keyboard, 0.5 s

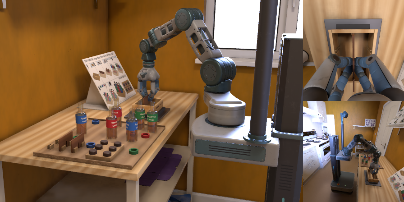R -10 443 1820, 0 100 2, -47 -1 88, 4, tips 0 -12 156, 11 0 157, 0 11 157, -12 0 157. Base. Camera 1331, 0 25 97, 100 -1 0

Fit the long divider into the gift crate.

> f13 x4
